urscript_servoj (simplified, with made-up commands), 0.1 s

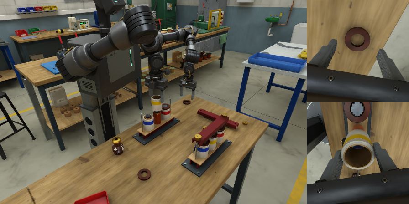R joints 120 -7 -107 123 -57 15 -48, 332 17 202, 0 -1 -100, 100 -4 0, 58. L joints 99 61 -124 129 -66 -13 -125, 363 385 53, 0 0 -100, -99 16 0, 79. Torso joints 757. Base. Camera 793 -754 695, -46 74 -49, 86 51 -3
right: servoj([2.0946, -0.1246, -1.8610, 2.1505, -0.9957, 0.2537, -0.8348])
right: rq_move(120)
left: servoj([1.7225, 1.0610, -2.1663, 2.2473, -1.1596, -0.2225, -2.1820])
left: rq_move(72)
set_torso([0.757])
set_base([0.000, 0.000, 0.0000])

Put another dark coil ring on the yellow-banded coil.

right: servoj([2.0830, -0.1396, -1.8779, 2.1502, -0.9865, 0.2334, -0.8361])
right: rq_move(151)
left: servoj([1.7117, 1.0603, -2.1687, 2.2441, -1.1507, -0.2336, -2.1857])
set_torso([0.761])
set_base([0.000, 0.000, -0.0001])
